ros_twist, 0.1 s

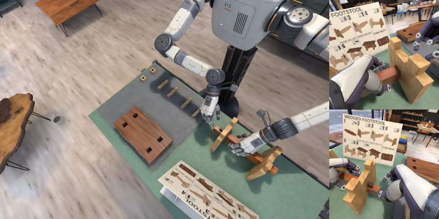R 476 214 148, -1 48 -88, 100 3 0, 17, tips 15 25 125, 15 69 125, 7 44 74, -10 40 66, -21 39 59. L 473 343 97, 0 -46 -89, -100 3 -1, 48, tips 15 -14 124, 21 -78 126, 4 -77 125, -13 -77 122, -28 -79 109. Base. Camera 838 333 946, -26 -39 -88, -71 70 -10

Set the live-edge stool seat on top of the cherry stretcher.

right_twist: {linear: {x: 0.000, y: 0.000, z: 0.000}, angular: {x: 0.00, y: 0.00, z: 0.00}}
right_gripper: {position: 0.019}
right_thumb: {thumb_x: 0.000, thumb_y: -0.031, thumb_z: 0.000}
right_index: {index_x: 0.002, index_y: 0.032, index_z: 0.007}
right_middle: {middle_x: 0.000, middle_y: 0.000, middle_z: 0.000}
right_ring: {ring_x: 0.000, ring_y: 0.000, ring_z: 0.000}
right_little: {little_x: 0.000, little_y: 0.000, little_z: 0.000}
left_twist: {linear: {x: 0.000, y: 0.000, z: 0.000}, angular: {x: 0.00, y: 0.00, z: 0.00}}
left_gripper: {position: 0.048}
left_thumb: {thumb_x: 0.000, thumb_y: 0.000, thumb_z: 0.000}
left_index: {index_x: 0.000, index_y: 0.000, index_z: 0.000}
left_middle: {middle_x: 0.000, middle_y: 0.000, middle_z: 0.000}
left_ring: {ring_x: 0.000, ring_y: 0.000, ring_z: 0.000}
left_little: {little_x: 0.000, little_y: 0.000, little_z: 0.000}
cmd_vel: {linear: {x: 0.000, y: 0.000}, angular: {z: 0.00}}
